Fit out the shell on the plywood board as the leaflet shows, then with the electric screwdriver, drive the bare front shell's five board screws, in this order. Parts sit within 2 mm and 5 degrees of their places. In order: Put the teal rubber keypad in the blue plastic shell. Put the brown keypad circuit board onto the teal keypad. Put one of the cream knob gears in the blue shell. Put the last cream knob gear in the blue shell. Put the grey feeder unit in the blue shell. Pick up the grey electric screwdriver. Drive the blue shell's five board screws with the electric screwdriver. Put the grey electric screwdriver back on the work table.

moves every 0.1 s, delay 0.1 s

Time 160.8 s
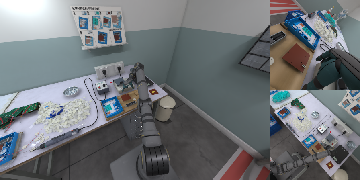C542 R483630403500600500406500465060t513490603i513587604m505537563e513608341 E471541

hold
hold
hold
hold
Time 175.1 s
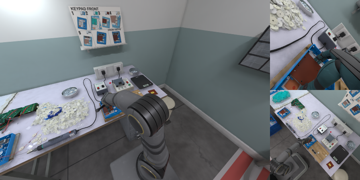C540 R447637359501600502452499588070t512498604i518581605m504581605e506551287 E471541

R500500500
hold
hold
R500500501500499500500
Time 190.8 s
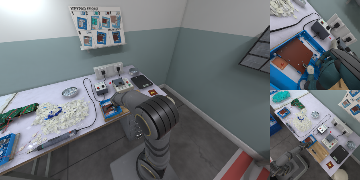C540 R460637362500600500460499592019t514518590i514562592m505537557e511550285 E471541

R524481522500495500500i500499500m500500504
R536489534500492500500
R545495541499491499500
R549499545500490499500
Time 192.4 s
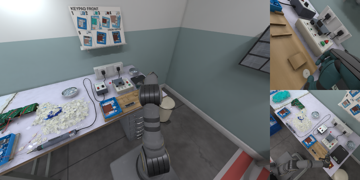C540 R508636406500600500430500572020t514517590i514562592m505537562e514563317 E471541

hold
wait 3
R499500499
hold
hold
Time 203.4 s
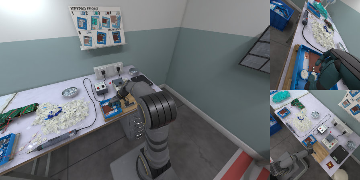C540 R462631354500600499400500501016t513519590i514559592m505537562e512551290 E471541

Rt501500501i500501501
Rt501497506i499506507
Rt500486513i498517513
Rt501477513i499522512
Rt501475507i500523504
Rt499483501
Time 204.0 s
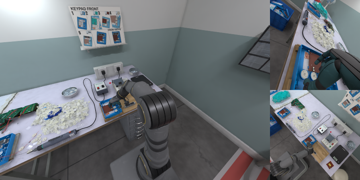C540 R462631354500600499400500501037t514507603i512576604m505537562e512551290 E471541

hold
Rt498496499i500502500
hold
R501500501500501500500t499505501i500493502
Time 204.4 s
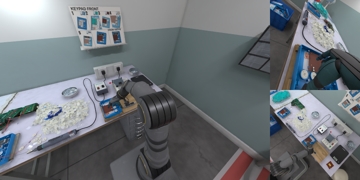C540 R462631354500600499400500501061t513490603i513589603m505537562e512551290 E471541

R506500504500507500500t500511501i500486502
R513500508500516500500t500511501i500485501
R523499513500527500500t500512500i500488500
R530499517501536500500t500511500i500489500
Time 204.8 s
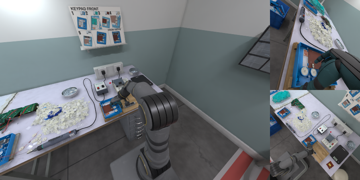C540 R465631355500600499401500512043t513500605i513575605m505537562e513550289 E471541

R535500520501541500500t500512500i500488500
R536500521501543500500t500512500i500489500
R536500521500543500500t500510500i500495500
R535500520500542500500t500499500i500497500
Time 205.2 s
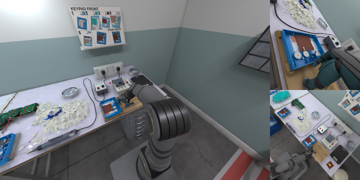C540 R477631362500600500418500557023t513514605i513562605m505537562e517549283 E471541

R530502518500536500500t500503499i501493499m500500498
R523503514501528500500t500502500i500498500m500499500
R514503509501517500500i500497499
Rt500501500i500502500m500500501
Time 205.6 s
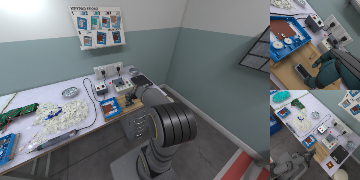C540 R486632368499600500448500585018t513517604i513558605m505536561e518549279 E471541

Rt500501500i500502500
hold
hold
R500501501
R500503501
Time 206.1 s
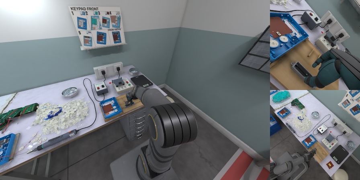C540 R487632368499600501451499587018t513518605i513560605m505537562e518549279 E471541

R501506501499500499500
R501507500
R502507501
R502507501
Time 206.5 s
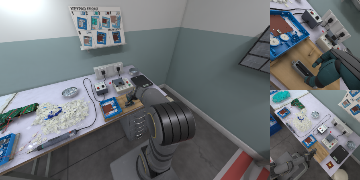C540 R488634368500600500451500587018t513518605i513560605m505537562e518549280 E471541

R501507501
R500506500
R500506500
R500506500
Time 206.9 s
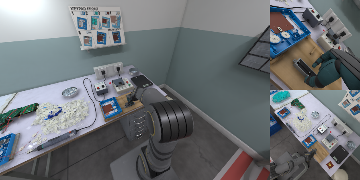C540 R488636368500600500451500587018t513518605i513560605m505537562e518549281 E471541

R500506501
R500505501
hold
R500501500
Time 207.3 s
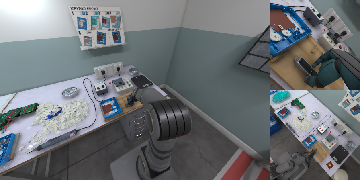C540 R488638369500600500451500587018t513518605i513560605m505537562e517549283 E471541

hold
R500500500
hold
Rt500503500i500498500
Rt500505500i500496500
hold
Rt500505500i500496500
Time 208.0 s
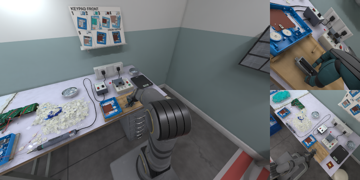C540 R488638368500600500451500587015t513520605i513559605m505537562e517549283 E471541

Rt500504500i500496500
Rt500504500i500496500
Rt500502499i500498499
Rt500506498i501494498m500500499
Rt500511497i501490497m500500497
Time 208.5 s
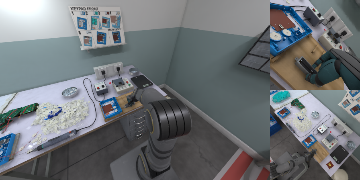C540 R488638368500600500451500587010t513524605i513555605m505537562e517549283 E471541

Rt500512497i501489497
Rm500500497
Rt501511497i501489497m500500497
Ri502489497
Rm500500497
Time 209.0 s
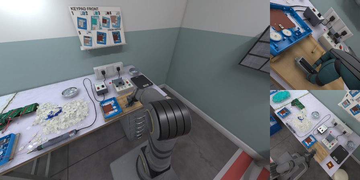C540 R488638368500600500451500587008t513525604i513555605m505537558e517549283 E471541

hold
hold
R500489501m500500498
R497478501
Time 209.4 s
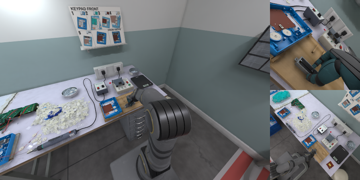C540 R488638368500600500451500587008t513525604i513555605m505537556e517549283 E471541

R487473502
R473479503t502511497m500501498
R456488505
R444495505
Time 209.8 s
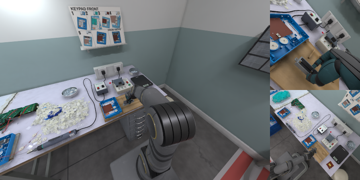C540 R484631369500600500451500587008t513525604i513555605m505537554e518549280 E471541

R437498506
R435499506
R435500506
R438501505
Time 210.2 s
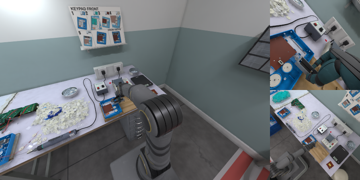C540 R464629371501600499451501587009t513525604i513554605m505538553e513550287 E471541

R450505504
R464508503
R481507502
hold
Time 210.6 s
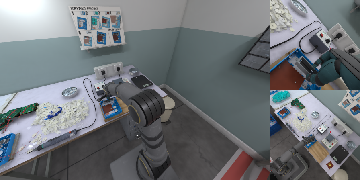C540 R446631372501600499451501587009t513525604i513554605m505538553e505553294 E471541

hold
hold
R502503501500500502500
R503506501499500503500
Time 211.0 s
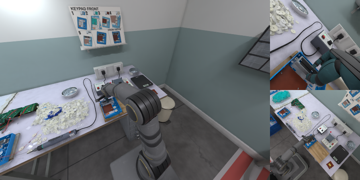C540 R443632372500600500451500587009t513525604i513554605m505538553e504553295 E471541

R503507501
R501506500
R500504500
hold
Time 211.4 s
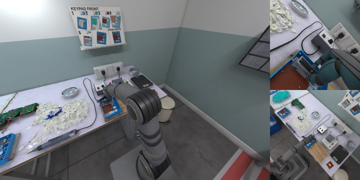C540 R444634372498600499451500587009t513525604i513554605m505538553e504553296 E471541

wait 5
R500500501
R500501500500499500500
R500502500
R500503500
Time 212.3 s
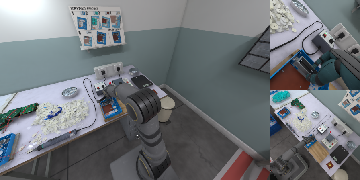C540 R444635372498600499451500587009t513525604i513554605m505538553e504554296 E471541

R500503500
R500503500
R501503500
R501503501
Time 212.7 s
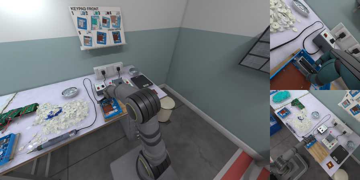C540 R444636372498600499450500587009t513525604i513554605m505538553e504554297 E471541

hold
hold
R500501500
hold
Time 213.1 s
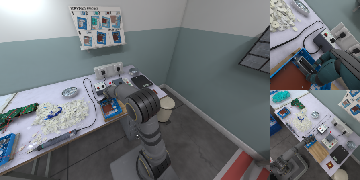C540 R444637372498600499450500587009t514525604i513554605m505538553e504554297 E471541

hold
hold
Rt500506499i500494499
Rt500499500i500499500
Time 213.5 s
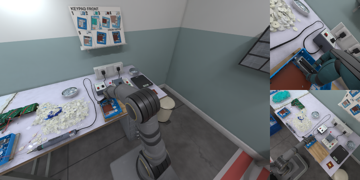C540 R444637372498600499450500587009t513525604i513555605m505538553e504554297 E471541

Ri500501500
Rt500498500i500501500
Ri500502500
hold
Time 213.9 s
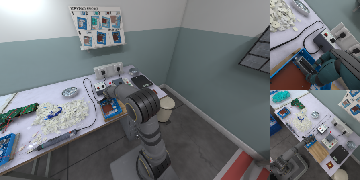C540 R444637372498600499450500587011t513523604i513556605m505538553e504554297 E471541

hold
Rt500499500
Ri501502500
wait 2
Rt500498500
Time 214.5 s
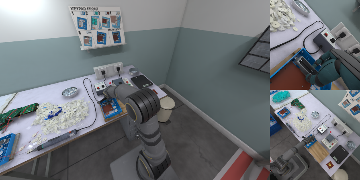C540 R444637372498600499450500587011t513523604i514556605m505538553e504554297 E471541

R500498501i500503500
R500490501
R500481499
R499474494499500501500i499501500m500500502
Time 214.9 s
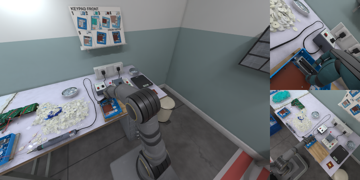C540 R444636372498600499450500587013t513522604i514557605m505538553e504554297 E471541

R499471486498500503500i499499500m500499505
R497470474497500505500m500498506
R496469462496500507500m500499506
R496469455495500508500m500500505
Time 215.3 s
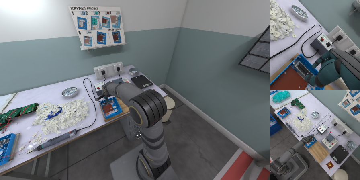C540 R443626368495600497451500587013t513521604i513558605m505537557e508552291 E471541

R496471455494501509500m500501503
R496476462495501508500m500500502
R497482471496500506500
R498489484m500500501
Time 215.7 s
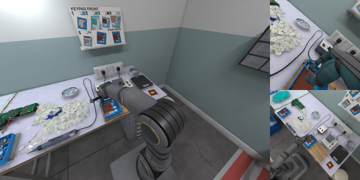C540 R441616353485599492451500587013t513521604i513558605m505537561e515549279 E471541

R500495493
R500499499499500500500
hold
hold
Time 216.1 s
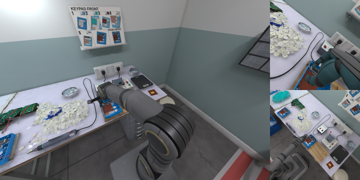C540 R441614348482598490451500587013t513521604i513558605m505536562e517549276 E471541

R504505502503501500500
R508511503507501500500
R514519505513502500500
R517523506516502500500
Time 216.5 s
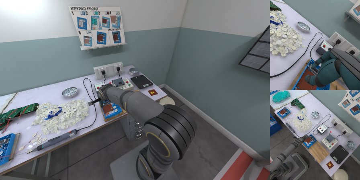C540 R442616349482598495452496588013t513521604i513558605m505536562e517549275 E471541

R516523506516502499500
R514520505515501499500
R512517505513501500500
R511514504512501501500
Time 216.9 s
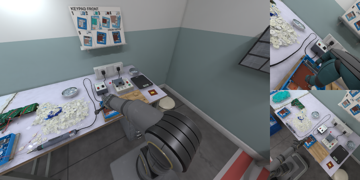C540 R448623351483598514454480586013t513521604i513558605m505536562e517549271 E471541

R509515503511501500500
R509517502510501499500
R508519503507501499500
R507519503504501499500
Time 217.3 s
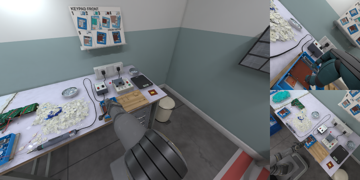C540 R451629353483595527454468583013t513521604i513558605m505536562e507551262 E471541

R504518503502500500500e472511493
R502517502e476510496
R501512502e483507498
R501506501e492503500
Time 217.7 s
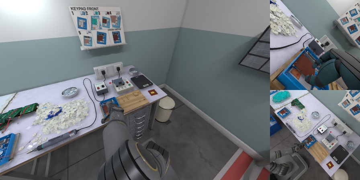C540 R452635353483594530454466582013t513521604i513558605m505536562e496556258 E471541

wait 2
R500500501
hold
Rt499500500
hold
R500500502
R499500504500500499500
